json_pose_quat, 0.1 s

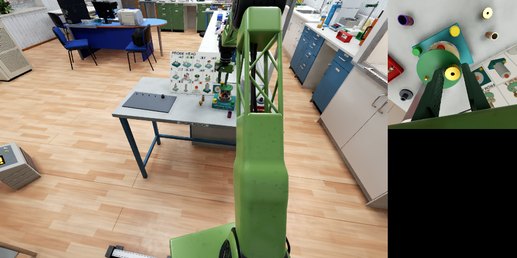R 932 -222 158, 0 0 -100, 62 78 0, 33. Base. Camera 21 176 679, 71 -16 -69, -22 -97 0
{"arm": {"position": [0.932, -0.222, 0.158], "rotation": [0.002, -0.329, -0.944, -0.001], "gripper": 0.033}, "base": [0.000, 0.000, 0.000]}

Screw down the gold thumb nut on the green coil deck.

{"arm": {"rotation": [0.002, -0.296, -0.955, -0.001]}}
